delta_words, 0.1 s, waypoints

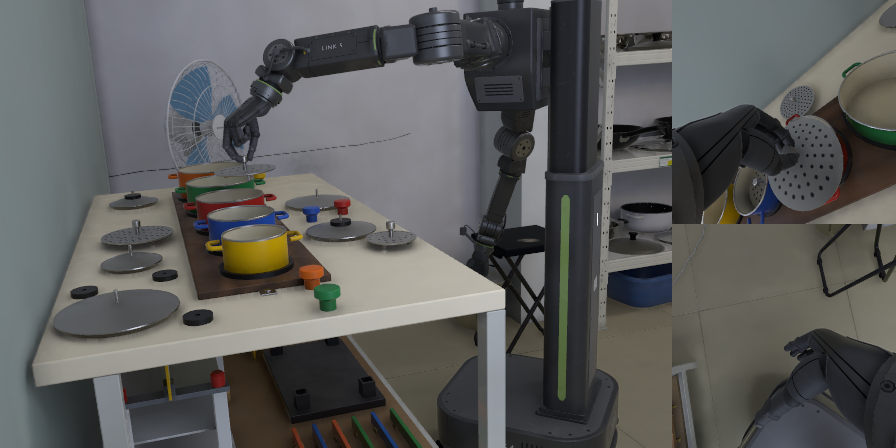R 377 736 2100, -59 64 -50, 25 73 64, 81, tips 13 -10 103, 18 89 104, 3 90 105, -11 90 102, -24 88 86. L -193 177 1331, 1 100 0, 94 -1 35, 8, tips 13 -28 104, 20 -49 105, 5 -49 105, -9 -35 47, -18 -35 43. Base. Camera 1177, -1 24 97, 100 6 0

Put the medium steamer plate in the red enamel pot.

R left 1 tipaway 0i500500500r500500500 L left 28 near 12 tipaway 0 close 8t501487496i499506498m501505498r500500500l500500500 B500499500
